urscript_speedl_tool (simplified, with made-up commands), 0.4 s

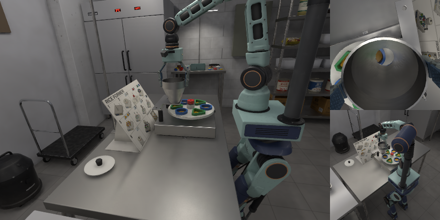R 34 228 893, 1 100 0, -97 1 26, 121. Base. Camera 502, -2 38 92, 100 6 0

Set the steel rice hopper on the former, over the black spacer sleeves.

speedl(in_tool([-0.167, 0.020, 0.009, -0.01, 0.01, -0.08]), a=5)
rq_move(49)
set_base([0.000, 0.000, 0.000])
